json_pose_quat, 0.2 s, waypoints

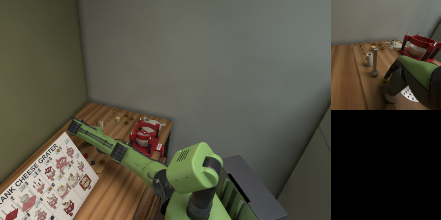R 295 -789 896, 6 -42 -91, -99 -14 0, 10, tips 15 28 125, 15 63 125, 6 44 67, -10 41 60. Base. Camera 330 342 1849, -32 -77 -56, -94 33 9
{"arm": {"position": [0.295, -0.789, 0.896], "rotation": [0.141, 0.737, -0.641, 0.164], "gripper": 0.010, "thumb": [0.015, 0.028, 0.125], "index": [0.015, 0.063, 0.125], "middle": [0.006, 0.044, 0.067], "ring": [-0.010, 0.041, 0.060]}, "base": [0.000, 0.000, 0.000]}

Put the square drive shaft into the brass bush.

{"arm": {"position": [0.308, -0.785, 0.944], "rotation": [0.093, 0.770, -0.612, 0.156], "gripper": 0.000, "thumb": [0.015, 0.034, 0.123], "index": [0.016, 0.058, 0.125]}, "base": [0.000, 0.000, 0.001]}
